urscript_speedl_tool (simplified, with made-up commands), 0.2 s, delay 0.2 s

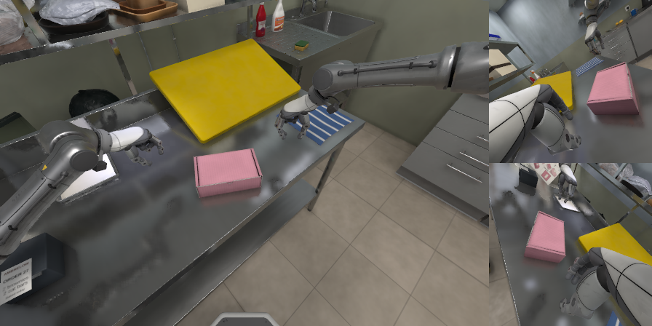R 164 492 556, 10 99 -2, -95 10 28, 36, tips 14 25 134, 25 77 135, 7 77 135, -11 43 72. L -287 500 461, 19 97 18, -62 26 -74, 18, tips 15 -27 134, 16 -74 135, 7 -47 80, -10 -43 72. Base. Head 0 49. Camera 1479, 0 75 66, 100 0 0

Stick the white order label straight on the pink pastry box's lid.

right: speedl(in_tool([0.003, 0.003, -0.002, 0.00, 0.00, 0.00]), a=5)
right: rq_move(168)
right: set_thumb([0.000, 0.000, 0.000])
right: set_index([0.000, 0.000, 0.000])
right: set_middle([0.000, 0.000, 0.000])
right: set_ring([0.000, 0.000, 0.000])
left: speedl(in_tool([-0.007, 0.078, -0.043, 0.24, -0.25, -0.61]), a=5)
left: rq_move(211)
left: set_thumb([0.000, 0.000, 0.000])
left: set_index([0.000, 0.000, 0.000])
left: set_middle([0.000, 0.000, 0.000])
left: set_ring([0.000, 0.000, 0.000])
set_base([0.000, 0.000, 0.00])
set_head([0.00, 0.00])
